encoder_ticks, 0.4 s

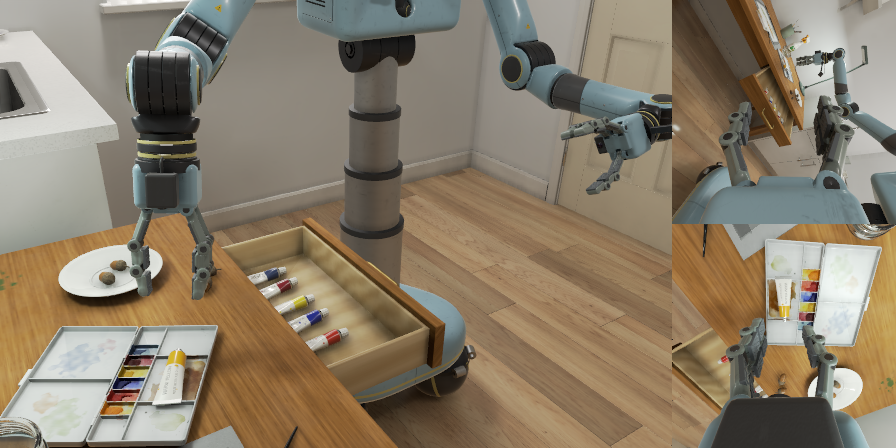R joints 34 44 61 33 -86 6, 521 -640 208, 20 -15 -97, -45 -89 5, 48. L joints 29 1 62 83 -84 153, 554 26 240, 11 -98 -14, -44 -17 88, 80. Torso joints 449. Camera 1124 -780 589, -76 46 -45, 51 86 0
2433,2550,2739,2421,1074,2115,48,2380,2061,2758,2994,1088,3790,80,449

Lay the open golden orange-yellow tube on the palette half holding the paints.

2399,2592,2852,2470,998,2170,82,2379,2061,2759,2993,1088,3791,80,449
